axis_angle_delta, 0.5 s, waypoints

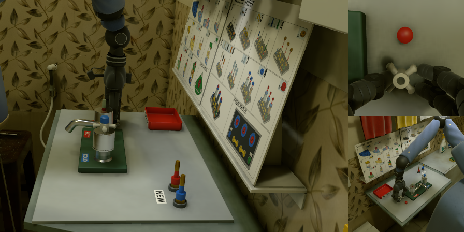R 497 187 33, -1 -1 -100, -28 96 0, 31, tips 0 -29 176, 15 25 178, -15 24 178. Camera 816 -1072 510, -9 94 -33, 99 13 10

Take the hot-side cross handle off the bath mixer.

position: 0.0 0.0 0.0; rotation: 0.20 -0.41 0.89 0.1; gripper: 4.2; thumb: 0.0 -0.4 0.0; index: 0.0 0.7 0.0; middle: 0.0 0.7 0.0
